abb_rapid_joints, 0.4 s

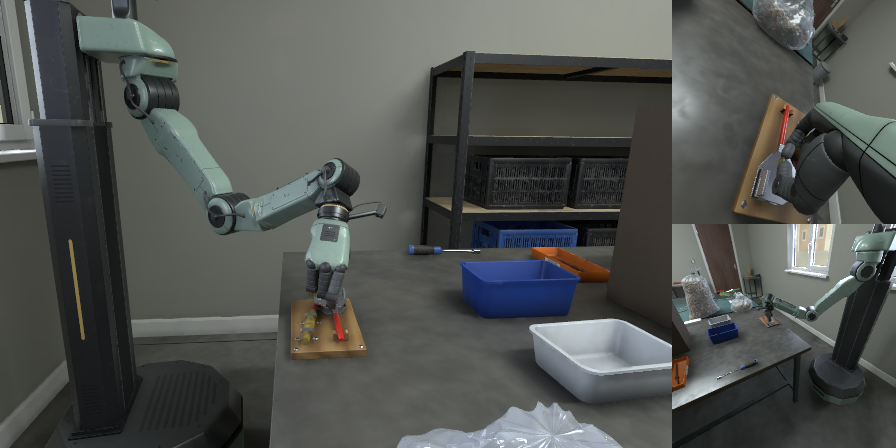R joints 44 39 77 -33 -102 53, 479 -527 31, -6 8 -100, -34 -94 -5, 0, tips 22 44 128, 25 68 130, 8 54 76, -13 52 68. Torso joints 484. Base. Camera 316 -1266 361, 22 95 -22, 97 -22 1
MoveAbsJ [44.1,38.6,76.8,-33.3,-101.6,53.2], vmax, fine, tool0;
g_MoveTo 0.0;
Set_thumb [21.8,43.9,127.8];
Set_index [24.6,68.0,130.3];
Set_middle [8.5,53.9,75.5];
Set_ring [-13.3,51.9,67.8];
Set_torso [484.0];
Set_base [0.0,0.0,0.0];

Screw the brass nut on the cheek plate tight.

MoveAbsJ [48.0,34.1,85.5,-21.2,-94.3,29.8], vmax, fine, tool0;
g_MoveTo 0.9;
Set_thumb [21.7,41.9,127.9];
Set_index [24.4,70.4,130.6];
Set_middle [8.5,54.0,75.4];
Set_ring [-13.3,52.0,67.9];
